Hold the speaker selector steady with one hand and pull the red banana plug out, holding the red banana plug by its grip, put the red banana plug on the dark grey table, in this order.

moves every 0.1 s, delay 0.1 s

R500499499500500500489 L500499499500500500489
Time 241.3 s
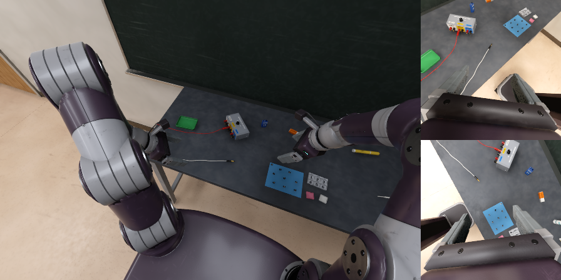C554 R566641342476590536564487576094e564541274 L471655347565573522529503404094e444548314

R497503505500501500500 L504501506
R493508514501503501478 L509504517500500501490
R488514527501505502500 L516508530499500502500
R484519538501507502489 L522512541499500503489
R482522543501508503500 L525514548499499503500
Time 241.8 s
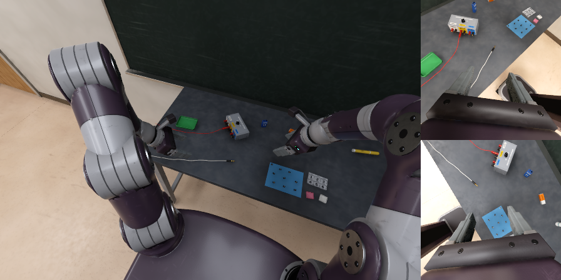C554 R562645351476589538568488572061e563544280 L476658356563575520528502404062e446550319

R481523544502508503489 L525514549499499503490
R481522543502509503500 L525513548500499503500
R481522543503510503489 L526514547500499504489
R481522543503511504500 L526515548499499504500
R482524543503511504489 L526516548499499504489
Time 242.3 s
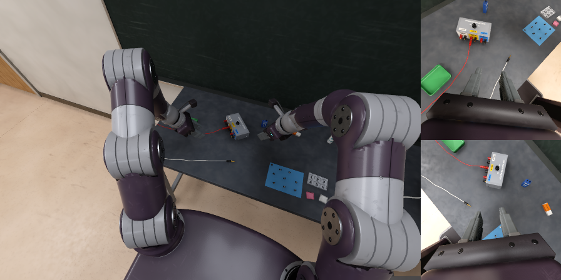C554 R552658373478588543579490561039e560557298 L489667381558579518528501404041e457560334

R482525544503513504500 L526517547499499505500
R482526543503514505500 L526518546499498505500
R484525541504515506500 L527521545499498506500
R487524537504517506500 L527524543499499507500
R491520529504516505500 L524524534498499507500
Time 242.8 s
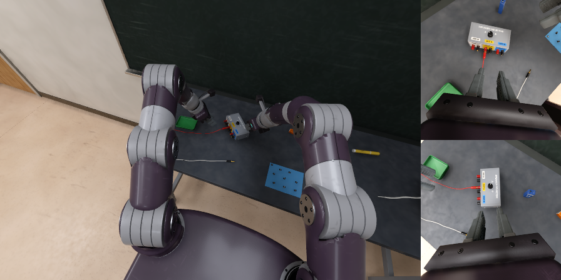C554 R543672395482584550592496540028e554576312 L502678405550585515529500404030e468576346

R495514519503512504500 L518522522498498507500
R497507509502507503500 L511515511500498505500
L504506503501499503500
R500498499501501500500 L501500499
hold
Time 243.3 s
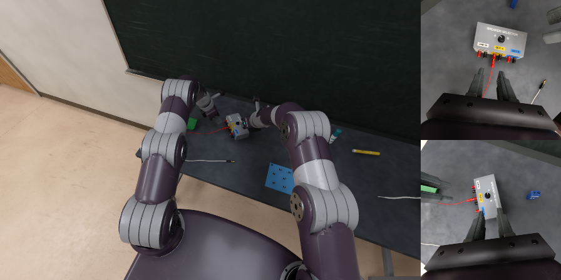C554 R541678402485582555597500525028e550586317 L508686414541590513530500405030e475591352

hold
R501500499
hold
R501499498
R502498497 L501497497
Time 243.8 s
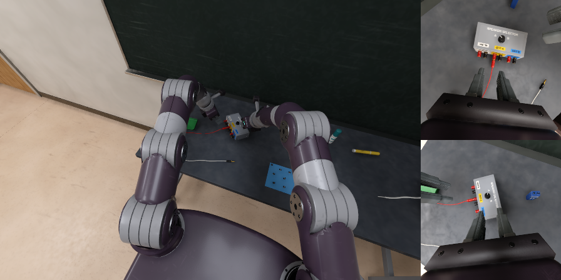C554 R541678402486582555597500525028e550586317 L508686414541590514531500405030e476591352

hold
R501499497
hold
hold
R499509504 L500502498
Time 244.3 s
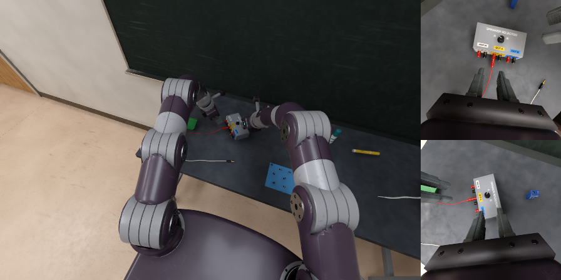C554 R541678402486582555597500525028e550586317 L509686413541590514531500405030e476590351

R497519511501500500500 L501504498
R496526514 L501507498
R496527515 L501509497
R496525514 L502510496500501499500
R496521511 L503509497
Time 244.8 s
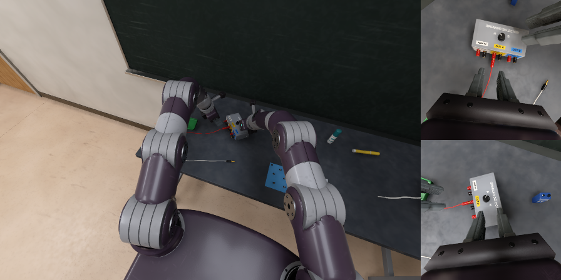C554 R539689408486582555597500525028e549598320 L509690413542590514531500405030e476592352

R498514506 L502508498
R499509501 L503507498
R500506498 L503507498
R500506498 L503507499
R500508498 L503507500
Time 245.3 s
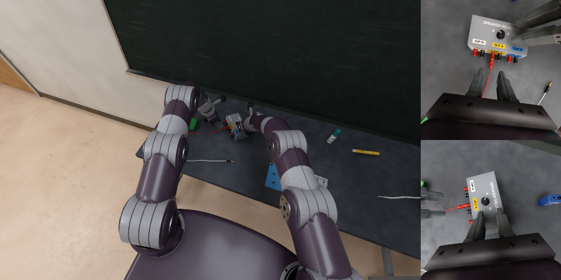C554 R538695412486581556597500525028e549609322 L510694413542590513530500405030e477597353

R500511498 L503507501
R500512498 L503506500
R500513498 L502504501
R500514498
L501501501
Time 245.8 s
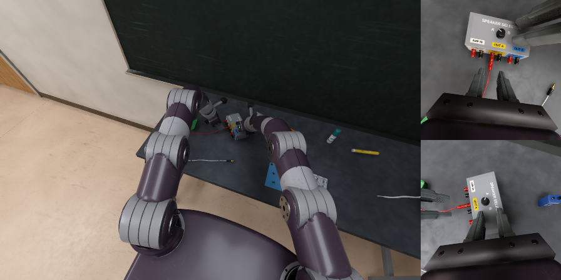C554 R539695413485581557597500525028e549610323 L511697414542590513530500405030e478600355

hold
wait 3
L500501502
L500501503
hold
hold
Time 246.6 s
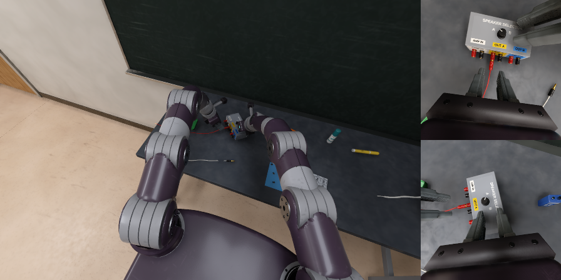C554 R539695413485581557597500525028e549610323 L511698414542590513530500405030e478601355

L504508502499500501500
L508515503
L510519503
L508517503500500500494
L505511503
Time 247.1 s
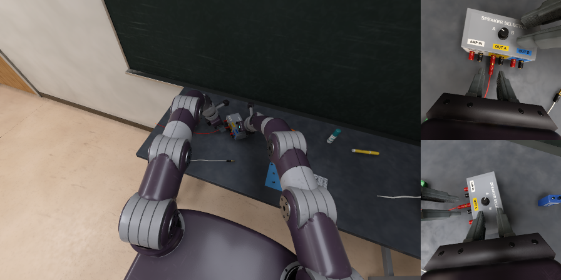C554 R539695413485581557597500525028e549610323 L514703415541590512530499405030e479607355

L503505502
hold
hold
hold
L500500501500500500476
hold
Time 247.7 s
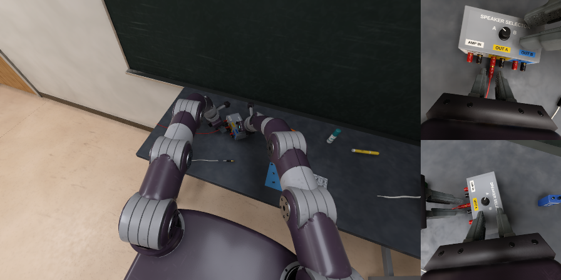C554 R539695413485581557597500525028e549610323 L515705416542590512530499405024e480611355

hold
hold
hold
L499501500
L498501500500500501500
L496501499
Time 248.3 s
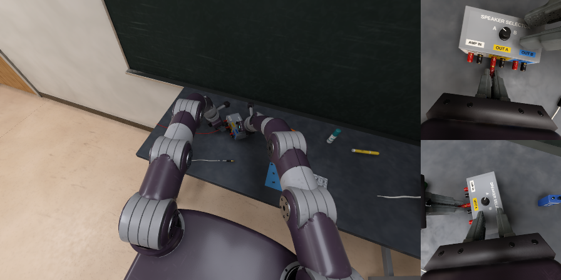C554 R539695413485581557597500525028e549610323 L515705416542590513530500405009e480611355

L494502498
L493502498499500501500
L492502498
L491501498
L492501498
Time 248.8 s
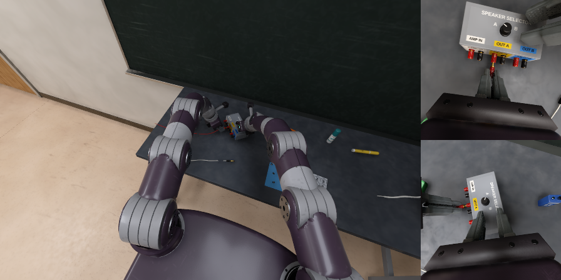C554 R538695413485581557597500525028e549610323 L513705415541590513530500405008e479610356

L491501498
L492501498
L495500499
hold
hold
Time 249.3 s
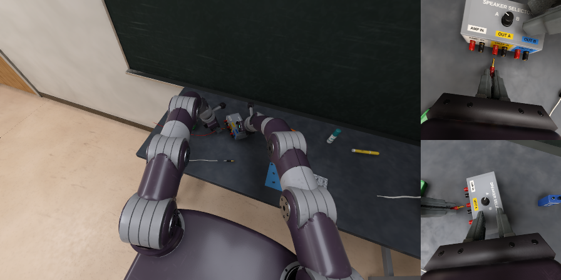C554 R539695413485581557597500525028e549610323 L510705414541591513530500405008e477608356

hold
R500512498 L494500499499500502500
R500510498 L488500497498500505500
R500508498 L487502496497500509500
R500505498 L489505496496500511500
R500503498 L493506497497500510500
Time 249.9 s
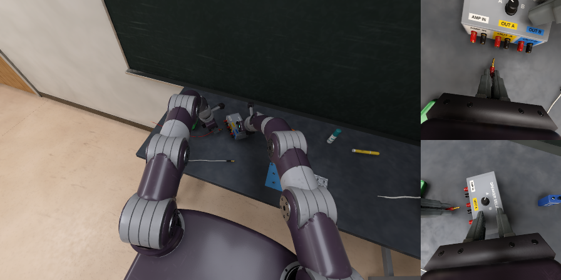C554 R539694412485581556597500525028e549610322 L505706412533594510530499405008e477606355

R500502498 L497506498498500507500
L499503499500500504500
hold
hold
hold
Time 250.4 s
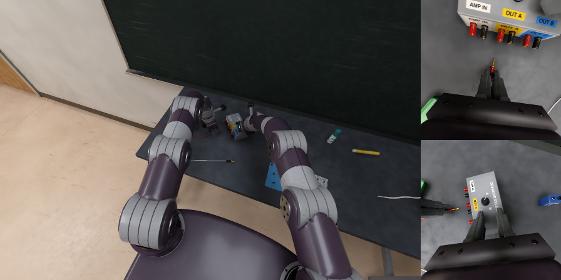C554 R538695412486582556597500525028e549609321 L503708411524597508530500405008e479608354

hold
L500500498500500500522
hold
hold
L501500499
R500497497 L501496499500500500504
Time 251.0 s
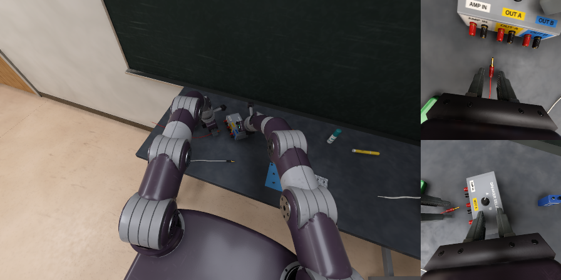C554 R538695412486582556597500525028e549609321 L503708411524597507530500405030e479608354

R501489496 L500489499
R502476493500501500524 L499478499500500500522
R503465487 L498468497
R504458482500500500527 L497462496500500500524
R506457478 L496460497
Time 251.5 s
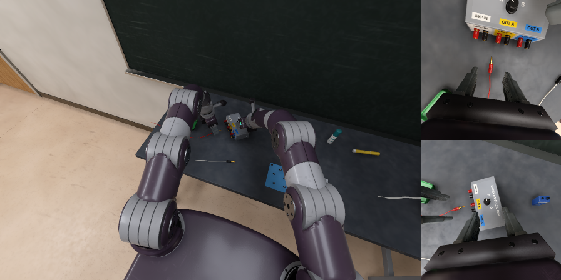C554 R539684408486582556597500524066e549598320 L503699410524597507530500405070e478601353

R506462478500499500518 L496463498500500500513
R505471481 L497470498
R504482486499500500500 L499481498
R503491493 L500491498
hold
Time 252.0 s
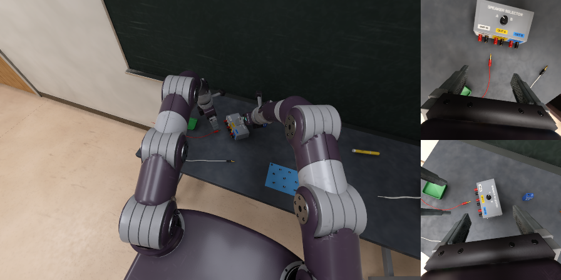C554 R541669400486581556597500525094e550579314 L501684411525597508530500405094e477587351

R501500498
hold
hold
hold
R500499498 L501498497
L501498496
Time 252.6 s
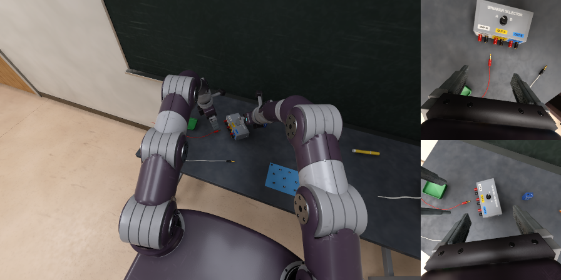C554 R541669400486582556597500525094e550578313 L501684410525597507530500405094e477587350

hold
hold
hold
hold
hold
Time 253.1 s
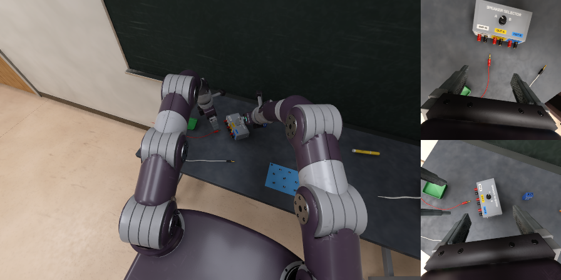C554 R541669400486582556597500525094e550578313 L501684410525597507530500405094e477586350

hold
hold
hold
hold
hold
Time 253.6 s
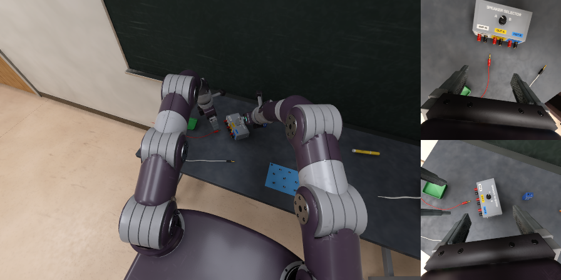C554 R541669400486582556597500525094e550578313 L501684410525597507530500405094e477586350

done
